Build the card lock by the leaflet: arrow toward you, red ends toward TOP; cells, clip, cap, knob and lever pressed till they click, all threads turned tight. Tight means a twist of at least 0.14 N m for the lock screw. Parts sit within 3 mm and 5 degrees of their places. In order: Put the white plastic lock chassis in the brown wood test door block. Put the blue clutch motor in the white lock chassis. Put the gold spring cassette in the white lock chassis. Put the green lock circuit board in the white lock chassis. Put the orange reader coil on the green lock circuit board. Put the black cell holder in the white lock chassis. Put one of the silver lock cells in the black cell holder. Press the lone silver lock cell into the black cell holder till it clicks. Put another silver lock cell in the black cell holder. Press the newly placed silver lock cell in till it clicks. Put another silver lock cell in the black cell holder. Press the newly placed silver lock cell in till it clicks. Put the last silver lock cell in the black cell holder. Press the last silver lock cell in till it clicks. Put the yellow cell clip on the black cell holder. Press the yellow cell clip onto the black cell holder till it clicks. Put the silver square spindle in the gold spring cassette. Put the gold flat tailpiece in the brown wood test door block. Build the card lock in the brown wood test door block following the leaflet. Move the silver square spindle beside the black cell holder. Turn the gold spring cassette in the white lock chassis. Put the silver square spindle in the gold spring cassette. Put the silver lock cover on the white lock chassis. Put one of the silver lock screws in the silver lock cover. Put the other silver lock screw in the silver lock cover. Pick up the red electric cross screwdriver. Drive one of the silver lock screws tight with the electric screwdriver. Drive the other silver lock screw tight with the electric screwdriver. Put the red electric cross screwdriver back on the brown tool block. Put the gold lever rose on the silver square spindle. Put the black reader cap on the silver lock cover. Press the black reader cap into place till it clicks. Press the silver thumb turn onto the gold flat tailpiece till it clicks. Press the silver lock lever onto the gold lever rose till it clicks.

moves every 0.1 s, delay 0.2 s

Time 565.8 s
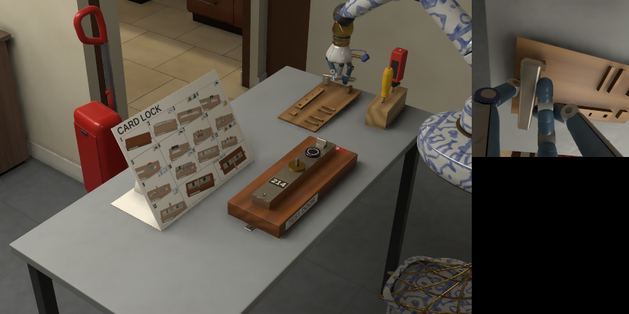C534 R587775767497600496418495442050t500458648i479492630m526478620e632667717

R502504501498500502500t498516496
R501504501498500502500t498516496
R501503501t498516496
R500502501499500501500t498516496
R500502501t498516496
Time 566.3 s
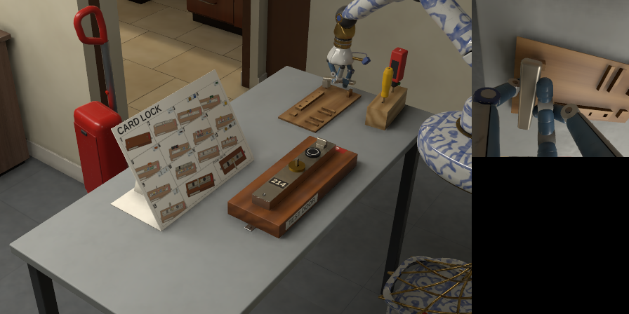C534 R587778767494600492418491443050t500458648i479492630m526478620e634669720

R501501501499500501500t498516496
Rt498516497i491482480
Rt498516497
R500500500t498516497
Rt498516496
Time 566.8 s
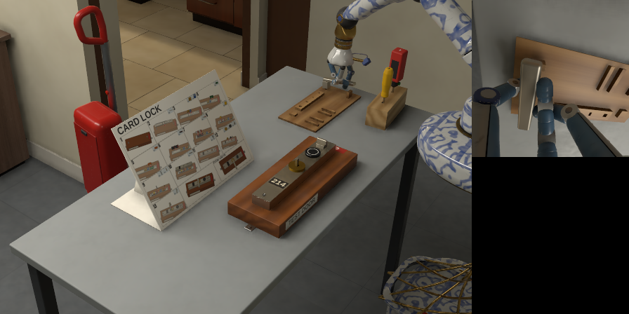C534 R587779767493599491419489443050t500458648i479492629m526478620e634670721

Rt498517496
R500500499501500500500t498516496
R500501499502500500500t498516496
R500502499504500501500t498516496i492482480
R501503498504500501500t498516496
R501503498505500501500t498516496
R501504498505500501500t498516496m495506508
